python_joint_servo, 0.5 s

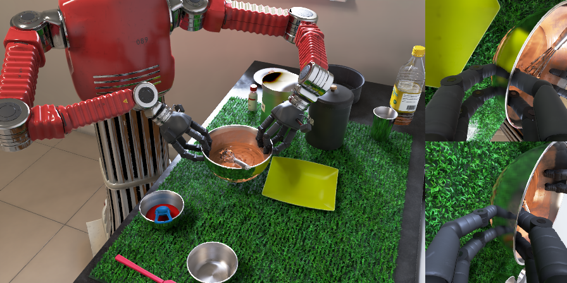R joints 79 19 -95 120 40 -58 52, 414 140 923, 35 61 -71, 35 62 70, 0, tips 19 -5 145, 18 8 146, -18 8 146, -18 -6 146. L joints 63 73 -65 102 -68 73 -68, 461 312 926, 0 -57 -82, 0 -82 57, 0, tips 18 7 146, 18 -6 145, -18 -6 146, -18 6 147. Torso joints 427. Camera 1340 -186 1690, -75 28 -60, 36 93 -1
right.servo_j([1.383, 0.331, -1.653, 2.100, 0.693, -1.010, 0.913])
right.gripper.move(0.000)
right.move_thumb(0.019, -0.005, 0.145)
right.move_index(0.018, 0.008, 0.146)
right.move_middle(-0.018, 0.008, 0.146)
right.move_ring(-0.018, -0.006, 0.146)
left.servo_j([1.108, 1.266, -1.141, 1.781, -1.180, 1.270, -1.185])
left.gripper.move(0.000)
left.move_thumb(0.018, 0.007, 0.146)
left.move_index(0.018, -0.006, 0.145)
left.move_middle(-0.018, -0.006, 0.146)
left.move_ring(-0.018, 0.006, 0.147)
torso.move(0.427)

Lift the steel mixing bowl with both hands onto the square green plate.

right.servo_j([1.392, 0.246, -1.650, 1.979, 0.710, -0.975, 0.897])
right.move_thumb(0.018, 0.021, 0.129)
right.move_index(0.018, -0.031, 0.118)
right.move_middle(-0.018, -0.031, 0.116)
right.move_ring(-0.018, 0.031, 0.118)
left.servo_j([1.114, 1.244, -1.126, 1.642, -1.153, 1.333, -1.289])
left.move_thumb(0.018, -0.020, 0.128)
left.move_index(0.018, 0.031, 0.118)
left.move_middle(-0.018, 0.033, 0.117)
left.move_ring(-0.018, -0.034, 0.116)
torso.move(0.428)
